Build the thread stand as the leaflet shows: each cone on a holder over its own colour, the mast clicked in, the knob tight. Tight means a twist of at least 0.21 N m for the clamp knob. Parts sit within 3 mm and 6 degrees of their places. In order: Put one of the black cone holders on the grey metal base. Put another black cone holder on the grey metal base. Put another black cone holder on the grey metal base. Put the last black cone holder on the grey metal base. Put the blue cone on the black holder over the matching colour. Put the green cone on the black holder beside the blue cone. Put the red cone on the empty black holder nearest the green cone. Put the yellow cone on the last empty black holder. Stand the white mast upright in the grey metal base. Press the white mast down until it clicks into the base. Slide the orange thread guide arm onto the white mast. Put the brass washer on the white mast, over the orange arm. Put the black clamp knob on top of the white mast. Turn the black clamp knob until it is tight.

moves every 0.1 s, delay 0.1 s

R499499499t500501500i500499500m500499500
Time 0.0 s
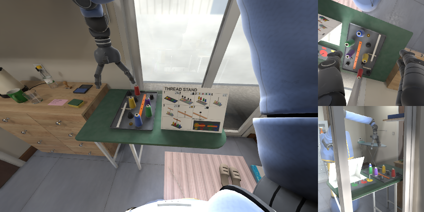C543 R443569379500600501402500480152t500408677i515590678m485590678e548460353

R500504498t500509500i500491500m500491500
R502511498t500512500i500488500m500488500
R505522498t500511499i500489499m500489499
R508531499t500508499i500490499m500490499
R509537499t500507500i500489500m500489500e506520515
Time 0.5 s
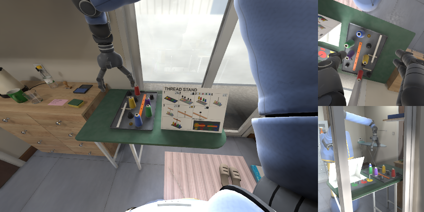C543 R445578379500600500402500480131t500422676i515576678m485576678e550465358

R510539499t500506500i500488500m500488500e505520515
R508533498t500506500i500488500m500488500e504518513
R505523498t500507500i500488500m500488500
R503513498t500508500i500488500m500488500
R501505498t500508500i500488500m500488500
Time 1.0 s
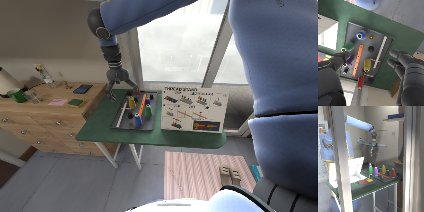C543 R449593379500600500402500480103t500432677i515558678m485558678e552472363

Rt500509500i500488500m500488500
Rt500509500i500488500m500488500
Rt500510500i500488500m500488500
Rt500510500i500488500m500488500
Rt500510500i500489500m500489500
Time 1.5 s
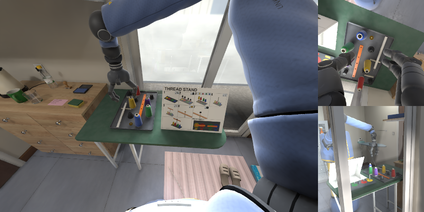C543 R449594379500600500402500480071t500446677i515540678m485540678e552472363

R498498498t500511500i500495500m500495500
Rt500512500i500496500m500496500
Rt500512500
Rt500504499i500495499m500495499
Rt500518495i500484496m500484496
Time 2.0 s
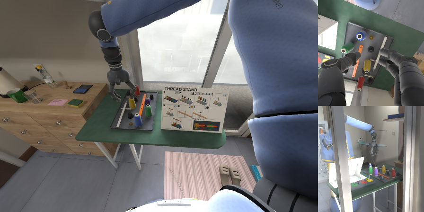C543 R449593379500600500402500480048t500462677i515532678m485532678e552472363

Rt500505499i500497499m500497499 B501501499
Rt500518495i500490497m500490497 B504510494
R499499499t500495502i500509502m500509502 B509524485
B515537477
B518545472
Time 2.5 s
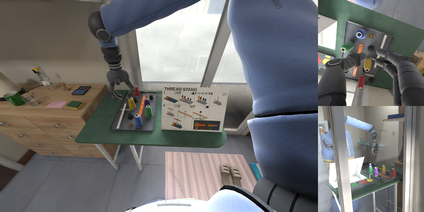C543 R447593379500600501402500480036t500470675i515529677m485529677e549472364

B519547471
B517542474
B513532480
B507517490
hold
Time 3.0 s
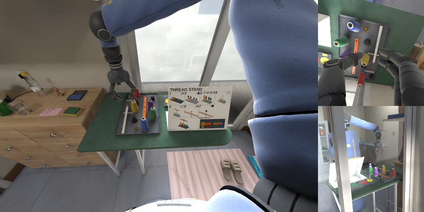C543 R450594379501600500402501480044t500466676i515532678m485532678e554472363

hold
hold
hold
hold
hold
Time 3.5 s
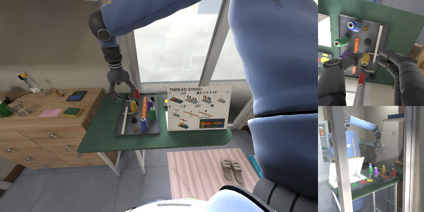C543 R449593379500600500402500480044t500466676i515532678m485532678e552472363

hold
hold
R501507499500498500500
R502518500500495500500
R504530500500491500500
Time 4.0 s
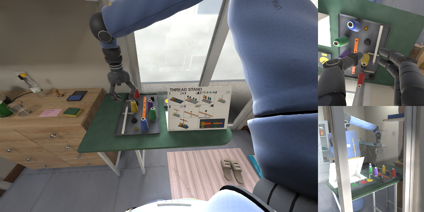C543 R449597379500600500403500476044t500466676i515532678m485532678e552474365

R506539501500488500500e499519512
R507544501500487500500e498521512
R508545501500487500500e498524513
R507544501500487501500e499525513
R507541501500488501500
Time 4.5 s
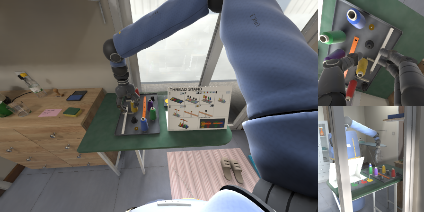C543 R453620380500600500411500454044t500466676i515532678m485532678e551485371

R506532500501490500500
R504522499501493500500
R501510499
R500503499500499500500
hold
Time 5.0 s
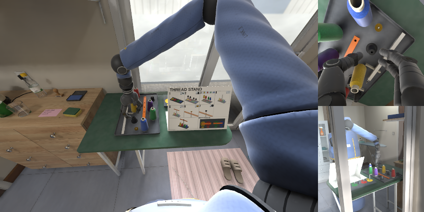C543 R455631381500600500417500445044t500466676i515532678m485532678e550491373

hold
R499505499
R499513499
R499521499e494515506
R498523500e493515506
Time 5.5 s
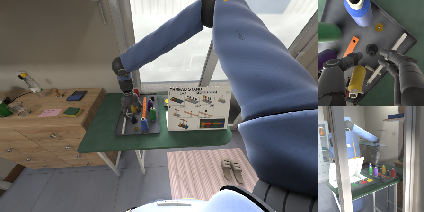C543 R455637381500600500417500445044t500466676i515532678m485532678e549495375

R499521499
R500516499
R500508499
R499502499
hold
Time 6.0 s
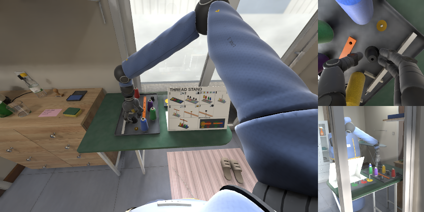C543 R455644381500600500417500445044t500466676i515532678m485532678e547499377

Rt500504500i500496500m500496500
hold
Ri500496500m500496500
Rt500504500i500496500m500496500
Ri500496500m500496500
Rt500503500i500496500m500496500
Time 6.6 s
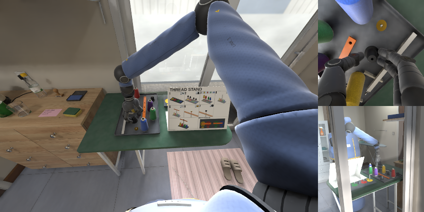C543 R455644381500600500417500445034t500472676i515527678m485527678e547499377

Rt500503500i500496500m500496500
Rt500503500i500496500m500496500
Rt500503500i500496500m500496500
Rt500503500i500496500m500496500
Rt500503500i500496500m500496500
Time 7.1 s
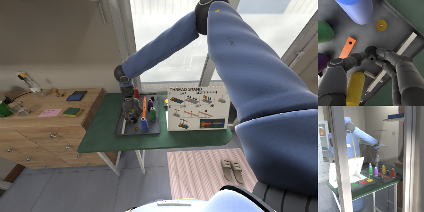C543 R455644381500600500417500445024t500476676i515522678m485522678e547499377

Rt500498500i500501500m500496500
Rt500503499i500498499m500498499
Rt500510496i500492497m500493497
Rt500514495i500490497m500492497
Rt500511497i500492498m500493498
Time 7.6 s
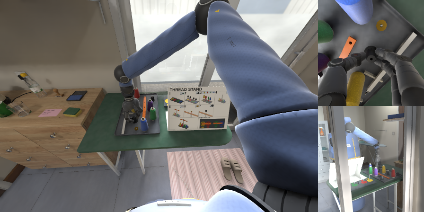C543 R455644381500600500417500445020t500477676i515520677m485519677e547499377

R500493499t500511496i500491497m500492497
R501482500t500511496m500491497
R506469504t500512496i500490497m500490497e513481493
R514458511t500513496i500489497e521474490
R522454517i500489496m500489496e528473489
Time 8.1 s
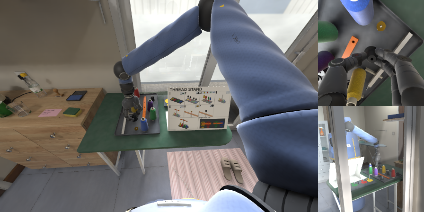C543 R457635383500600500417500445019t500478676i515520678m485519678e553491374

R527456522t500514495i500488496e532475488
R531461524t500516494i500487495m500487495e533479488
R534464526t500517493i500486495m500486495e533481488
R537469527t500518493e533485489
R540474528e533489490
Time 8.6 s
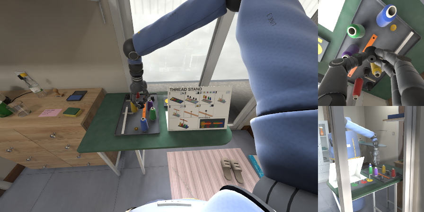C543 R473614396499600500417499445019t500478676i515519678m485519678e571479367

R543480528e533493491
R544484527e537504496
R546489527e540514499
R548494526e537512497
R549498524e534509495
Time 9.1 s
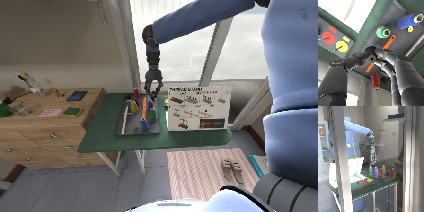C543 R497605411499600499417499445018t500479676i515519678m485519678e591481364

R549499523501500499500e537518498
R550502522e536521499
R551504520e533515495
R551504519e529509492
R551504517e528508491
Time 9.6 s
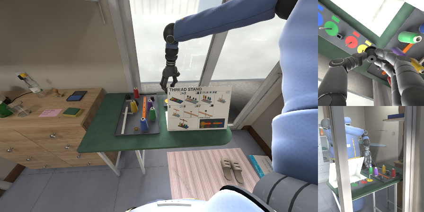C543 R524607424499600500417499445018t500479676i515519678m485519678e610488360

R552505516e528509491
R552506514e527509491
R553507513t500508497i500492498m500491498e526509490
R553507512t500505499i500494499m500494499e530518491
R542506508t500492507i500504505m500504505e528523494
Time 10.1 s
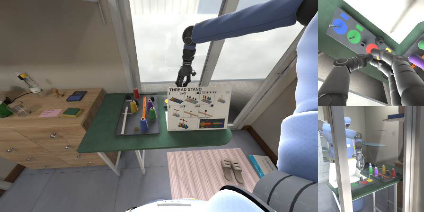C543 R553611433500600500417499445000t500494670i515507674m485507674e626493355

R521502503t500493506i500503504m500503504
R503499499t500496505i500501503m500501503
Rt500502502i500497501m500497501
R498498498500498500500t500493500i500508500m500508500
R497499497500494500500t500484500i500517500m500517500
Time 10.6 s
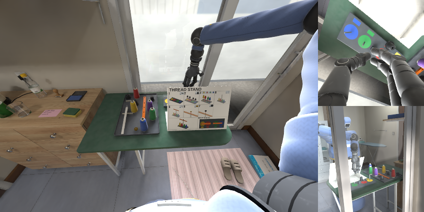C543 R561612434500600500417500444000t500489677i515508678m485508678e630496354

R495500495500488500500t500478500i500524500m500524500
R489501492500480500500
R486501490500474500500t500491500i500510500
R485501490501472500500e493495502
R484502489501471500500e497504504
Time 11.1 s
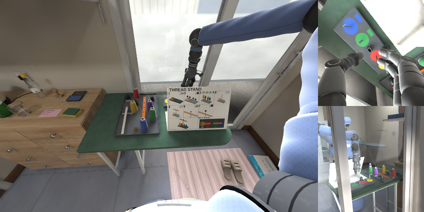C543 R557614431500600499440500420043t500467677i515532678m485532678e627494354

R485503489500471500500e499511506
R486506489500471500500
R485506490500471500500
R484506489500471500500
R484508489500471500500e497510507
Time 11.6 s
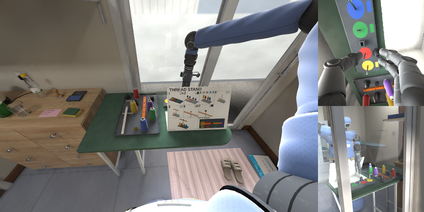C543 R549617426501600500490500400044t500466677i515532678m485533678e625495357

R485510489500472501500e500515507
R487512490500472501500
R487511491501474500500
R489509492500480500500
R492506494500486500500
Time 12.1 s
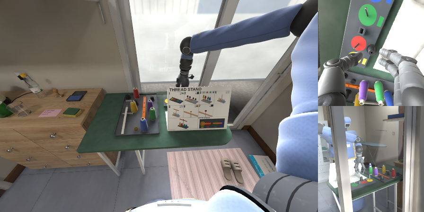C543 R542623421500600500540500408044t500466677i515532678m485533678e623499359

R496502497500493500500
hold
hold
R499507499e505515504
R499516499e508527507
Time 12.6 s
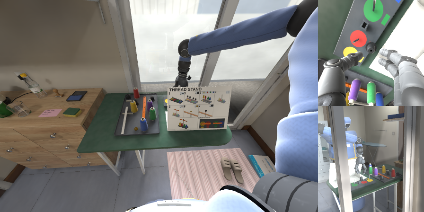C543 R541625421500600500548500412044t500466677i515532678m485533678e623501360

R500526500e505527508
R499529501e500522508
R499525500e500516506
R499518498e501512504
R499509498e502508502
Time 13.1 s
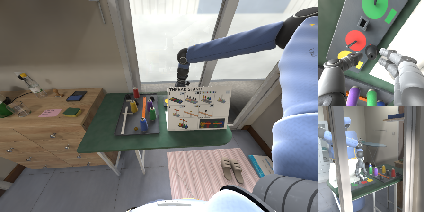C543 R541639421500600500548500412044t500466677i515532678m485533678e623511364

Re501505501
hold
Rt500505500i500496500m500495500
Rt500506500i500495500
Rt500506500i500495500m500495500
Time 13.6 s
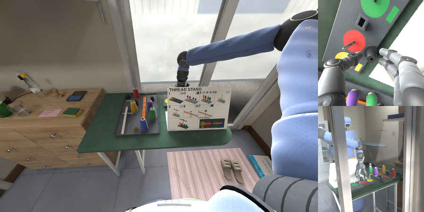C543 R541640421500600500548500412040t500468677i515531678m485531678e623511364

Rt500506500i500495500m500495500
Rt500506500i500495500m500495500
Rt500506500i500495500m500495500
Rt500506500i500495500m500495500
Rt500506500i500495500m500495500
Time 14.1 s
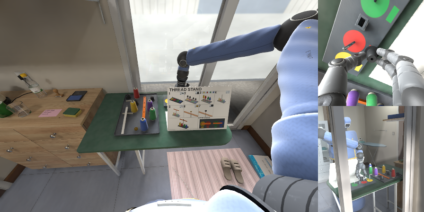C543 R541640421500600500548500412024t500477677i515524678m485523678e623511364

Rt500501500i500500499m500498500
Rt500508497i500494498m500494498
Rt500515494i500489496m500489496
Rt500520491i500484495m500485494
R499497499m500485494
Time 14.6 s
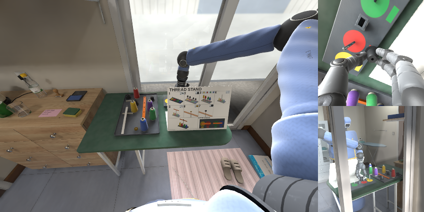C543 R541640421500600500548500412019t500480677i515522678m485522678e623511364

R499488499t500519492m500484494
R499476500i500485495
R500462503500501501500e502483493
R500454509500502500500
R500457521500504500500
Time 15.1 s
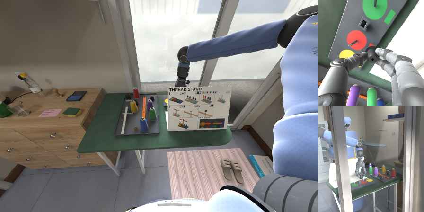C543 R541629422500600500547500412018t500481676i515521678m485521678e623504361

R500468531500505500500
R501486531500505500500
R501500524500504499500
R501504512
R499500503
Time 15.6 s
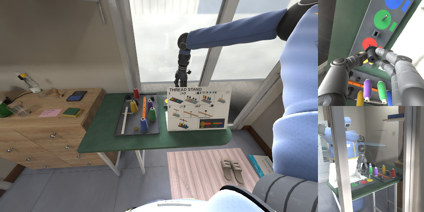C543 R542620436500600499540499408018t500481676i515521678m485521678e617503364

hold
R499498498501500500500
R499499499
R498501501499500499500
R498504502498500499500
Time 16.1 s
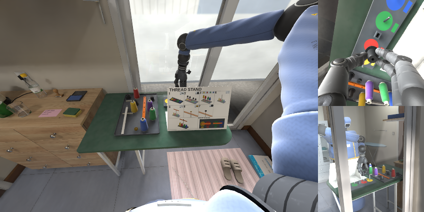C543 R541620436500600500540500408018t500481676i515521678m485521678e616503365

R498506501498500499500
R499507499e495504504
R499512498e497507504
R500519498e497512506
R500530499
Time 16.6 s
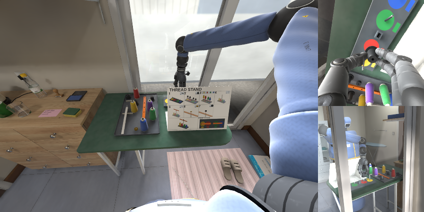C543 R541626437501600498540497408018t500481676i515521678m485521678e614505367

R500535499
R500529499
R499518499
R499507498
hold
